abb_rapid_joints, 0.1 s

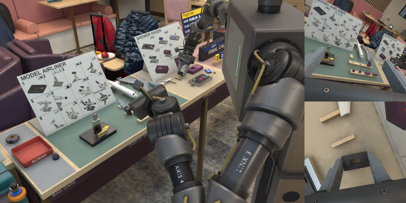R joints 61 85 -128 55 -8 43 -127, 270 -777 33, 28 21 -94, 62 -78 1, 47. L joints 35 42 -42 142 -34 -32 -88, 441 54 345, 51 -84 -19, -78 -55 30, 110. Torso joints 878. Base. Camera 319 826 787, 8 -85 -52, -100 -7 -3
T_ROB_R: MoveAbsJ [60.7,84.6,-127.7,54.7,-7.6,43.4,-127.4], vmax, fine, tool0;
T_ROB_R: g_MoveTo 46.7;
T_ROB_L: MoveAbsJ [35.3,42.2,-41.9,142.4,-34.4,-32.2,-87.5], vmax, fine, tool0;
T_ROB_L: g_MoveTo 110.0;
Set_torso [878.2];
Set_base [0.0,0.0,0.0];

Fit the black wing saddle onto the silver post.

T_ROB_R: MoveAbsJ [75.7,91.2,-124.0,66.1,-29.3,34.0,-136.5], vmax, fine, tool0;
T_ROB_R: g_MoveTo 37.1;
